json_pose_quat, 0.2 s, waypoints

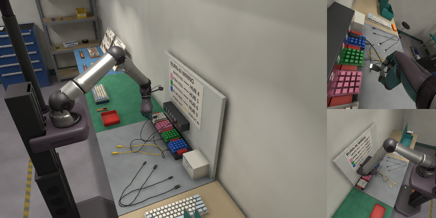R 547 120 956, 13 -2 -99, -41 -91 -3, 0, tips 15 40 106, 19 53 108, 7 46 62, -10 43 55, -22 42 50. Base. Camera 150 -1076 1838, 31 78 -54, 92 -38 -2
{"arm": {"position": [0.547, 0.120, 0.956], "rotation": [0.002, -0.975, 0.210, -0.068], "gripper": 0.000, "thumb": [0.015, 0.040, 0.106], "index": [0.019, 0.053, 0.108], "middle": [0.007, 0.046, 0.062], "ring": [-0.010, 0.043, 0.055], "little": [-0.022, 0.042, 0.050]}, "base": [0.000, 0.000, 0.000]}

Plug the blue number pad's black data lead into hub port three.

{"arm": {"position": [0.550, 0.120, 0.955], "rotation": [0.002, -0.977, 0.204, -0.067], "thumb": [0.019, 0.050, 0.100], "index": [0.021, 0.044, 0.102], "middle": [0.007, 0.045, 0.062], "ring": [-0.010, 0.043, 0.056]}}
